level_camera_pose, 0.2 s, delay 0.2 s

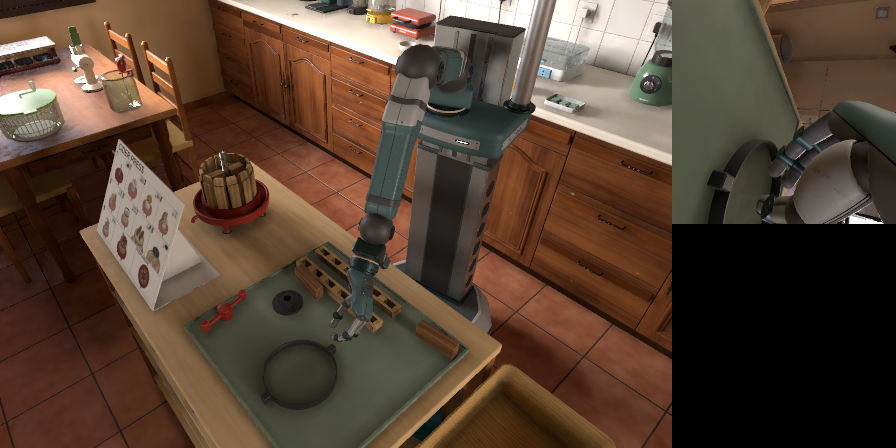R -14 812 637, -64 75 -18, 27 1 -96, 18, tips 15 30 124, 21 63 125, 4 63 125. Base. Camera 1715, -1 63 78, 100 2 0
R496703409436575482527501404018t500500500i500500500m500500500 B500500500

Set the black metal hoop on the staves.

Rt499500500 B569499489
